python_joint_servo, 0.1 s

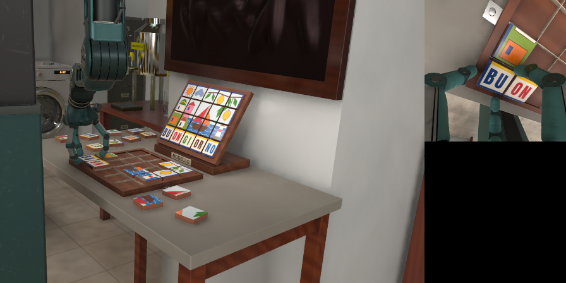R joints -84 -12 95 5 -47 159, 123 278 834, 14 -5 -99, 17 -98 7, 71, tips 0 -42 152, 38 22 152, -39 22 152. Torso joints 841. Base. Camera -206 -912 1195, 52 82 -24, 85 -52 6
arm.servo_j([-1.466, -0.202, 1.651, 0.092, -0.819, 2.772])
arm.gripper.move(0.071)
arm.move_thumb(0.000, -0.042, 0.152)
arm.move_index(0.038, 0.022, 0.152)
arm.move_middle(-0.039, 0.022, 0.152)
torso.move(0.841)
base.move(0.000, 0.000, 0.000)

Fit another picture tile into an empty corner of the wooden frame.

arm.servo_j([-1.466, -0.205, 1.673, 0.090, -0.837, 2.775])
arm.gripper.move(0.070)
arm.move_thumb(0.000, -0.042, 0.153)
arm.move_index(0.039, 0.022, 0.152)
arm.move_middle(-0.037, 0.022, 0.153)
